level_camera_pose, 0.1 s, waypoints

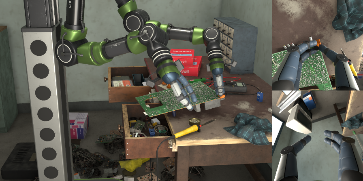R 162 412 1022, 55 82 -13, 22 0 98, 34, tips 0 -26 145, 12 25 146, -12 25 146. L 357 531 1438, 20 98 -1, -13 1 -99, 3, tips 0 11 145, 12 -10 146, -12 -7 146. Base. Camera 637, 0 34 94, 100 1 0
R540603506555582487522500598034t500500500i500500500m500500500 L589633609520598499487501401003t500500500i500500500m500500500 B500500500

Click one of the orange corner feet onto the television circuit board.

R540603506555582488522500598034 L589634610520598499487502401000t500488495i500508496m500507497 B501500500
